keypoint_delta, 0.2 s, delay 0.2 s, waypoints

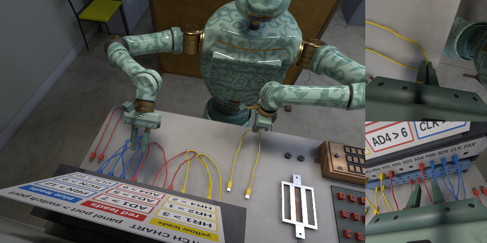R -154 613 324, -17 65 -74, -97 1 23, 27. L 284 738 472, -4 100 1, 24 0 97, 3. Base. Camera 805, -1 82 57, 100 2 0

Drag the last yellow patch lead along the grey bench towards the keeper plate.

R500499499501502502501502502 L506545524498501495500501504 B500501500
